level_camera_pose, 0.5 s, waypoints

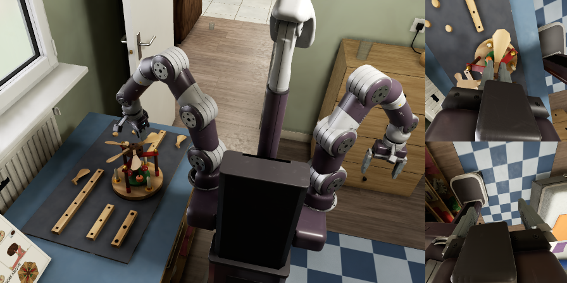R 633 868 897, 0 100 0, 98 0 -21, 94. L -236 920 1105, 11 97 20, 71 6 -70, 15. Base. Camera 1166, 3 65 76, 100 -5 0
R658717474500600500598500479094 L441730526511597520571506430015 B500500500

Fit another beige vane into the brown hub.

L448727551519596521584495446015
